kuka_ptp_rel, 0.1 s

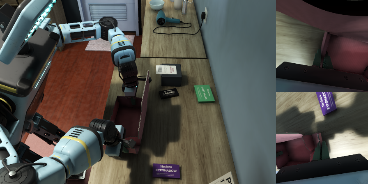R joints 133 49 -118 118 -102 52 -99, 505 -183 86, 30 23 -93, -9 -96 -26, 2. L joints 113 31 -97 101 -100 80 -115, 511 121 46, 8 -1 -100, -9 -100 0, 9. Torso joints 398. Base. Camera 616 -687 914, -7 71 -70, 100 7 -3

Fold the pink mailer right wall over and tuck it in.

R: PTP_REL {A1 0.82, A2 -2.99, A3 0.01, A4 -0.71, A5 0.47, A6 3.28, A7 1.08}
R: GRIP(17.5)
L: GRIP(0.1)
